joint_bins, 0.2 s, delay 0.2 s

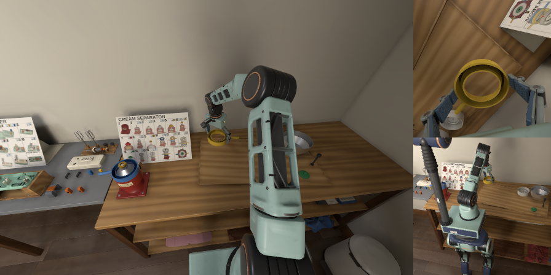R joints 12 48 23 81 -34 50 67, 656 -13 166, 15 -14 -98, 68 73 0, 124. Torso joints 418. Base. Camera 3 126 761, 74 -8 -67, -11 -99 0

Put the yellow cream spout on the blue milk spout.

116 121 133 136 124 131 146 211 128 128 128 128
